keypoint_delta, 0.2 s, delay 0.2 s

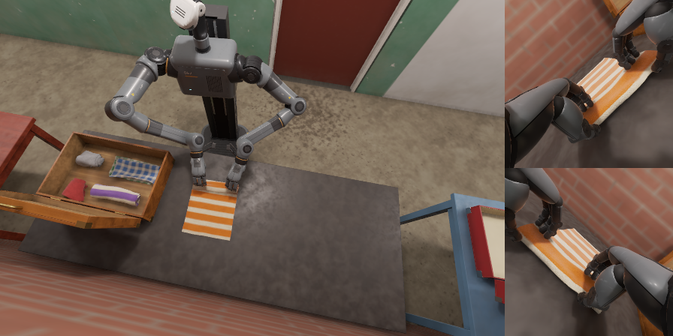R -228 1198 440, 3 96 -27, 6 -27 -96, 36, tips 17 20 123, 26 73 124, 6 73 124, -15 73 121. L -77 1198 421, -9 97 -24, 35 26 90, 36, tips 17 -20 123, 26 -73 124, 6 -73 124, -15 -74 121. Base. Camera 1999, 2 92 39, 100 -3 0

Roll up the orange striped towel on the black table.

R499515500t500499500i500500500m500500500r500500500 L500515501502502504499499496t500501500i500501500m500500500r500500500 B500500500
